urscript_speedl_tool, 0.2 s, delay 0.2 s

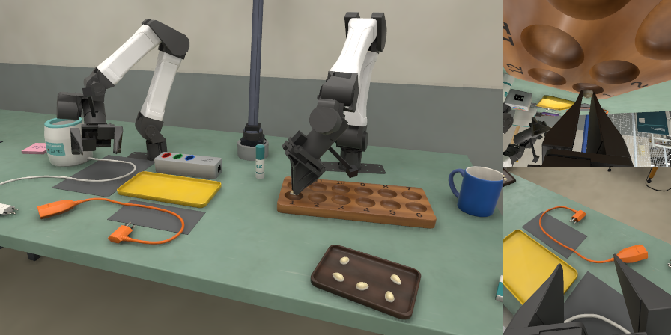R -382 337 848, 28 54 -79, -90 -14 -42, 75. L 108 416 782, -63 77 -6, 8 -1 -100, 14. Camera 457, 0 42 91, 100 1 0

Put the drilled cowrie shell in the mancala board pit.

speedl(in_tool([0.000, 0.000, 0.000, 0.00, 0.00, 0.00]), a=5) # right
rq_move(0) # right
speedl(in_tool([0.009, -0.002, 0.021, 0.00, 0.00, 0.00]), a=5) # left
rq_move(210) # left
